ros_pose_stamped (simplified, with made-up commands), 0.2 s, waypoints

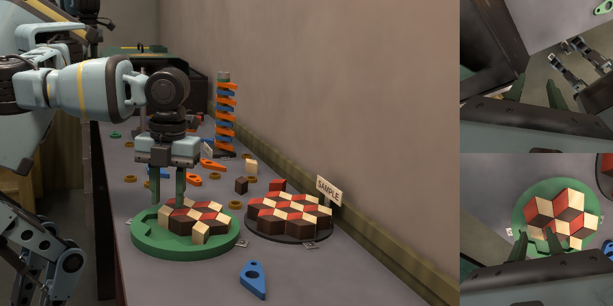R 51 -755 59, 0 0 -100, 58 -81 0, 36. L 326 140 201, 0 1 -100, -87 -49 -1, 43. Base. Camera -400 -1413 401, 65 70 -30, 75 -66 5
right_pose: {position: {x: 0.0506, y: -0.7547, z: 0.0591}, orientation: {x: 0.952, y: 0.305, z: -0.001, w: 0.002}}
right_gripper: {position: 0.0362}
left_pose: {position: {x: 0.3259, y: 0.1396, z: 0.2008}, orientation: {x: -0.864, y: 0.503, z: 0.000, w: 0.003}}
left_gripper: {position: 0.0431}
base: {forward: 0.0000, left: 0.0000, turn_left: 0.000}

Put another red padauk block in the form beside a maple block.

right_pose: {position: {x: 0.0729, y: -0.7307, z: 0.0731}, orientation: {x: 0.950, y: 0.311, z: 0.001, w: 0.002}}
right_gripper: {position: 0.0291}
left_pose: {position: {x: 0.3259, y: 0.1399, z: 0.2005}, orientation: {x: -0.864, y: 0.503, z: 0.000, w: 0.003}}
base: {forward: 0.0003, left: 0.0004, turn_left: 0.001}
